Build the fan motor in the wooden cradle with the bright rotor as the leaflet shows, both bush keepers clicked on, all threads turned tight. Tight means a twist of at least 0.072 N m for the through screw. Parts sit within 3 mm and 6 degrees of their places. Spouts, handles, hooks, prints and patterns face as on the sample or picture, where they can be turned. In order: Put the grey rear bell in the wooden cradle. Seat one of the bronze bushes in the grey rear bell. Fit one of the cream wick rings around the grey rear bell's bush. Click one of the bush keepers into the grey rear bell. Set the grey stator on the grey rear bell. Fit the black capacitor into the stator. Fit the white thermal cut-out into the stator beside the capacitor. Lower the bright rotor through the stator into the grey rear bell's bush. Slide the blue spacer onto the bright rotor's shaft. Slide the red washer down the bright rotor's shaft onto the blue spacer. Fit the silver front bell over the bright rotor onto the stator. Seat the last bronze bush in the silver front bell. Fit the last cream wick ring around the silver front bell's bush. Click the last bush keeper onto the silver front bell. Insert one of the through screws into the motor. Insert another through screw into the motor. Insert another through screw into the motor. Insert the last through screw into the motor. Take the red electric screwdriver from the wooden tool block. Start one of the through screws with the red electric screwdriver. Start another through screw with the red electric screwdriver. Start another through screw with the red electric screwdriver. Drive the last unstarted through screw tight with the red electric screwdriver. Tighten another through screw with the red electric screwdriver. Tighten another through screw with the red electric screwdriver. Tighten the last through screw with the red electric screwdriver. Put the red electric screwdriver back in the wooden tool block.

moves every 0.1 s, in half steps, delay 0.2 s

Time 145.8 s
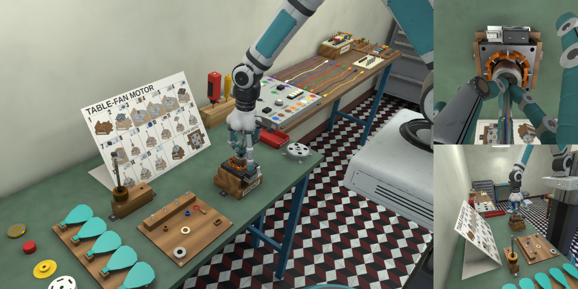C535 R525654470502600499401502513001t500492647i589471645m506508647r495506647l411471645e575508441

R501506498t502523484
Rt502522484
Rt502522484
Rt502522484
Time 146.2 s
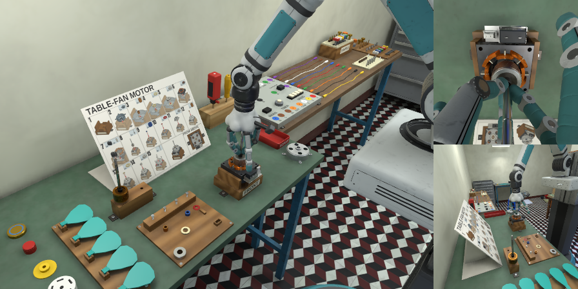C535 R524654469502600500401502513001t500492647i589471645m506507647r495506647l411471645e574508441

Rt502522485
Rt502522485
R503496499t502522484m478476473r518489487
R504492500t502522484
R504492505t502522484
R506494510t502522484
R505500508t502522485
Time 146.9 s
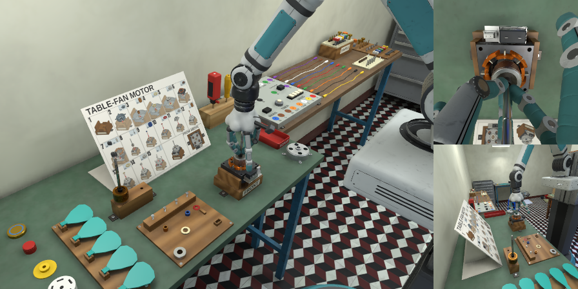C535 R524654469502600500401502513001t500492647i589471645m506508647r495506647l411471645e574508441

R503506502t502522485
Rt502522485
Rt502522484
Rt502522484
